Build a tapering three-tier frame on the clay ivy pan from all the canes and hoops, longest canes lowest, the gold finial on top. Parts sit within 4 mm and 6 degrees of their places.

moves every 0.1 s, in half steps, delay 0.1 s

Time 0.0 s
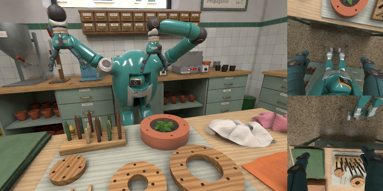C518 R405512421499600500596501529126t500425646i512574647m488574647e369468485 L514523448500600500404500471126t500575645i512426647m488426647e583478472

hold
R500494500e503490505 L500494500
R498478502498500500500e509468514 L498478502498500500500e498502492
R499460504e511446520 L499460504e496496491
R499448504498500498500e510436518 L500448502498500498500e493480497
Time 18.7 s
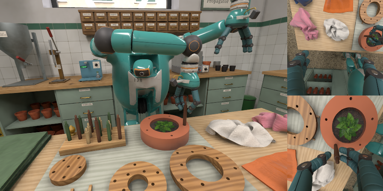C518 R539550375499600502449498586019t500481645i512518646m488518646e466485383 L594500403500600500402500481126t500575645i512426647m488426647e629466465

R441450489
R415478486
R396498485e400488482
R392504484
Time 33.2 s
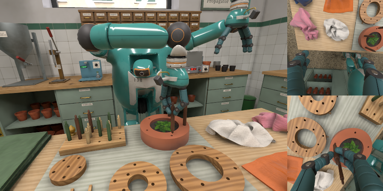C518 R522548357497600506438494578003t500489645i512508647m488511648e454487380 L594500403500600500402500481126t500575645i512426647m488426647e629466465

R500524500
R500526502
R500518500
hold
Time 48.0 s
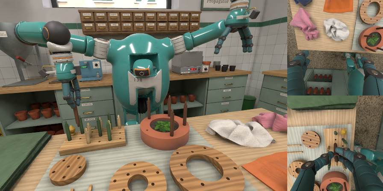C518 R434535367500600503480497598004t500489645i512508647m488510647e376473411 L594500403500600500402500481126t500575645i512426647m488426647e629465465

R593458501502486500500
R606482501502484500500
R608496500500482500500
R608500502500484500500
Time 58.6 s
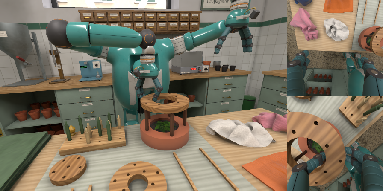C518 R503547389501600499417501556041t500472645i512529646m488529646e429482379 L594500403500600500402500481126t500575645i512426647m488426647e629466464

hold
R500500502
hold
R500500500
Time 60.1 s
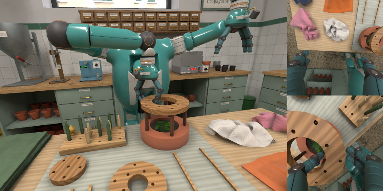C518 R503547389501600499417501556058t500462645i512537646m488537646e429483379 L594500403500600500402500481126t500575645i512426647m488426647e629466464

R500498500t500499500
R500482500
R500466498
R500462500
R500466500
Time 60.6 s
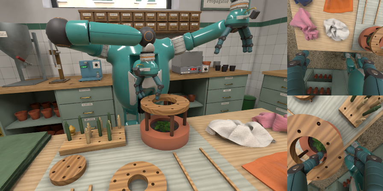C518 R503541389501600499417502556059t500461645i512537646m488537646e429479380 L594500403500600500402500481126t500575645i512426647m488426647e629466464

R500480500
hold
hold
R485492496500502500500t500504500i500496500m500496500
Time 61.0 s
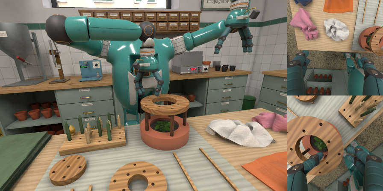C518 R503539389501600499417501556059t500461645i512537646m488537646e429478380 L594500403500600500402500481126t500575645i512426647m488426647e629466464

R467488495500504500500t500512500i500488500m500488500
R442500491502508502500t500512500
R419514489502512502500t500512500i500488500m500488500
R407520487502514502500t500511500i500489500m500489500
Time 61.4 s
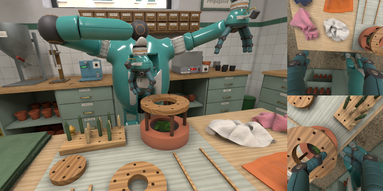C518 R491539387501600500421501561036t500473646i512526647m488526646e416478382 L595500403500600500402500481126t500575645i512426647m488426647e629466464

R404522486503514504500t500506498i500496499m500496499e410500533
R404522486503514504500t500503500i500498500m500498500
R407522487500514502500t500504499i500497499m500497499
R415530488500514502500t500512497i500491498m500491498
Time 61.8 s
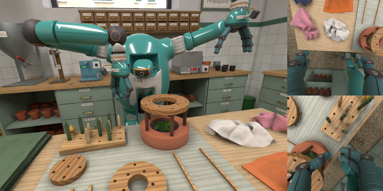C518 R470544384499600501428499570024t500480645i512521646m488521646e396479391 L594500403500600500402500481126t500575645i512426647m488426647e629465465

R427536488502512502500t500501500i500499500m500500501
R454540493t500507498i500494499m500495499
R482536499t500495502i500502501m500501501
R498522500i500501501
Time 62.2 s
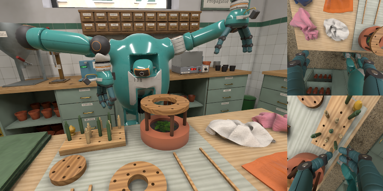C518 R459552383499600503432497573012t500486644i512515645m488516645e388482397 L594500403500600500402500481126t500575645i512426647m488426647e629465465

hold
R500500500m500501501
hold
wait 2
R500518500
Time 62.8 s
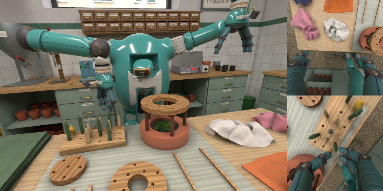C518 R459553383499600502432497573019t500482645i512517646m488518647e388482397 L594500403500600500402500481126t500575645i512426647m488426647e629465465

R500538498
R500548498
R500548500498502500500
R500542502e505516493
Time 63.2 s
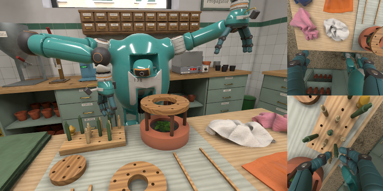C518 R459562383498600502432497574019t500482645i512517646m488517647e389488395 L594500403500600500402500481126t500575645i512426647m488426647e629465464

R500534502500500500500
R500518500
R500506498
hold
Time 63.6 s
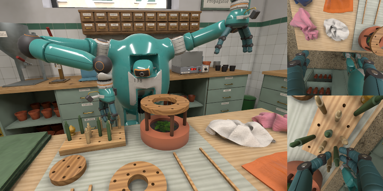C518 R459567383498600502432497574019t500482645i512517646m488517647e389489395 L594500403500600500402500482126t500575645i512426647m488426647e629466464

hold
Rt500504500i500496500m500495500
hold
Rt500505500i500495500m500494500
Rt500505500i500495500m500494500
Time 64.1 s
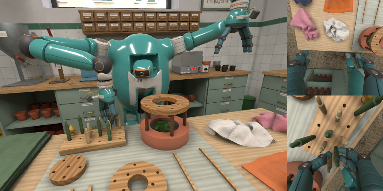C518 R459567383498600502432497574012t500485645i512514646m488514647e389489395 L594500403500600500402500481126t500575645i512426647m488426647e629466464

Rt500504500i500495500m500494500
Rt500505500i500495500m500494500
Rt500501500i500499500m500498499
Rt500503498i500498499m500497498
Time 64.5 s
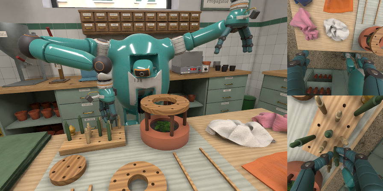C518 R459567383498600502432497574005t500488646i512510647m488509648e389489395 L594500403500600500402500481126t500575645i512426647m488426647e629466464

R500498500
R500484500
R500468500t500504499m500497499
R500454500
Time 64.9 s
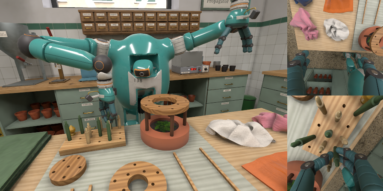C518 R459565383498600502432497574004t500488645i512510646m488509647e389487395 L594500403500600500402500482126t500575645i512426647m488426647e629466464

R500440500
R500420500
R500404500
R510398498e507448507
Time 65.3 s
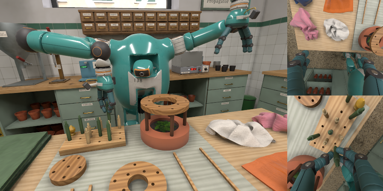C518 R459549383498600502432498574004t500489645i512510646m488509647e387479397 L594500403500600500402500481126t500575645i512426647m488426647e629466464

R524400498
R553420501500504502500
R580444503502508502500
R596466504502508502500
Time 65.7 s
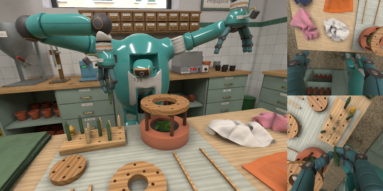C518 R467530383498600502434497575004t500489645i512510646m488509647e397471392 L594500403500600500402500481126t500575645i512426647m488426647e629466464

R604482505500508500500
R606490505500510500500e603488461
R606492505500510500500e605488470
R606494505500508500500e604492479
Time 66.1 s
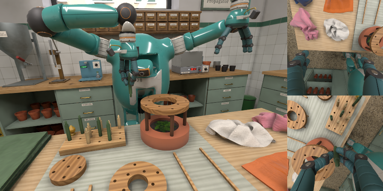C518 R490526384498600503439496579004t500489645i512510646m488509647e420469383 L594500403500600500402500481126t500575645i512426647m488426647e629466464

R606492505500508498500
R606494505502508498500
R606492505502508500500
R604492503500510500500
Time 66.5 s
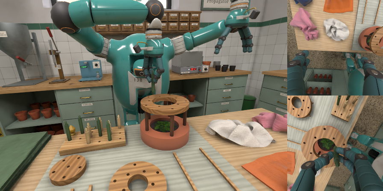C518 R514524385498600504444495583004t500489645i512510646m488509647e444468382 L594500403500600500402500481126t500575645i512426647m488426647e629465464

R596494504498508498500
R565506503500504498500
R535516500500504498500
R512514500
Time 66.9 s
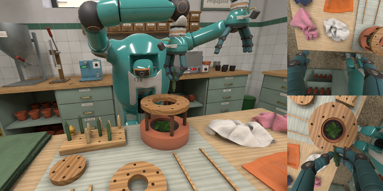C518 R531524386498600505449495586004t500489645i512510646m488509647e459469384 L595500403500600500402500481126t500575645i512426647m488426647e629465464

hold
hold
hold
hold
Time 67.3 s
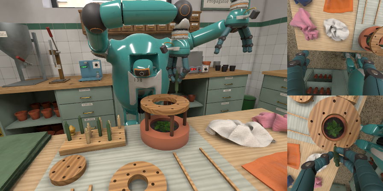C518 R532525386499600504449496586004t500489645i512510646m488509647e459469384 L594500403500600500402500482126t500575645i512426647m488426647e629465465

R498512500498500500500
R498524500
R498526500
R498522500
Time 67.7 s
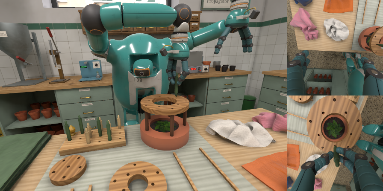C518 R532529386499600503449497586004t500489645i512510646m488509647e458471383 L594500403500600500402500481126t500575645i512426647m488426647e629465465

R500524500
R500524500
R500516500
hold
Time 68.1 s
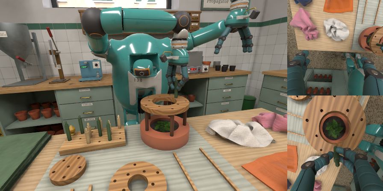C518 R532534386499600503449497586004t500489645i512510646m488509647e458473383 L594500403500600500402500481126t500575645i512426647m488426647e629465465

hold
Rt500502499m500497499
Rt500501500i500499500m500499500
Rt500499500i500501500m500501500
Rt500498500i500503500m500502500
Rt500496500i500504500m500504500
Rt500495500i500505500m500505500
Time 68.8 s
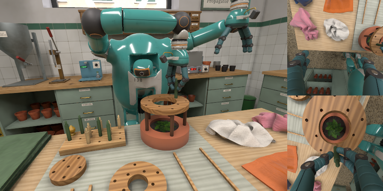C518 R532534386499600503449497586008t500487645i512512646m488511647e458474383 L594500403500600500402500481126t500575645i512426647m488426647e629465465

Rt500495500i500506500m500507500
Ri500504500
Rt500498500m500503500
hold
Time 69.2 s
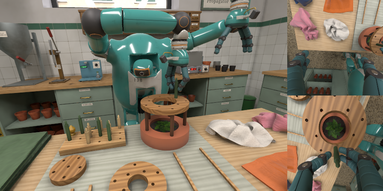C518 R532534386499600503449497586018t500482646i512517647m488518647e458474383 L594500403500600500402500481126t500575645i512426647m488426647e629465465

R500496500
R500476500
R498454498498498502500
R483446493498494502500
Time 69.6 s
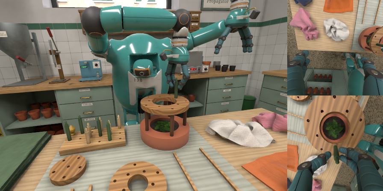C518 R531529385498600503449497586019t500482646i512517647m488518647e458471384 L594500403500600500402500481126t500575645i512426647m488426647e629465465

R464454488500490500500
R436488478500484500500
R414522472500478500500
R404538469502476500500
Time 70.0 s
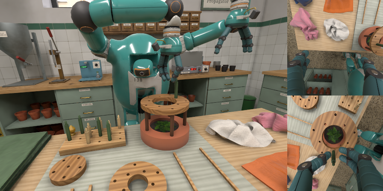C518 R519525381498600502439497579019t500482646i512517647m488518647e446470382 L594500403500600500402500481126t500575645i512426647m488426647e629465465

R404538469502474500500
R406538469500474500500
R406540469500476500500
R406540469500476500500
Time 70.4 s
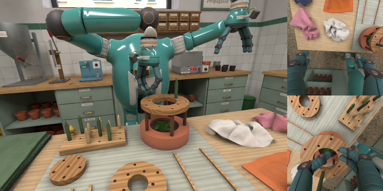C518 R497534374498600502425497566019t500482646i512517647m488518647e425476381 L594500403500600500402500481126t500575645i512426647m488426647e629465465

R406540469500476500500e414516516
R406540469500476500500e416512522
R406540469500474500500
R408536469498474498500
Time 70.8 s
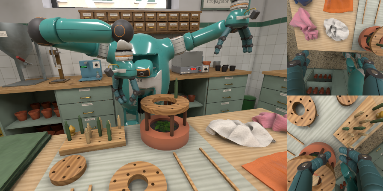C518 R476543367498600502414497551019t500482646i512517647m488518647e406479386 L594500403500600500402500481126t500575645i512426647m488426647e629466464

R412540472498476500500
R440548482500484500500
R472556490
R493558497
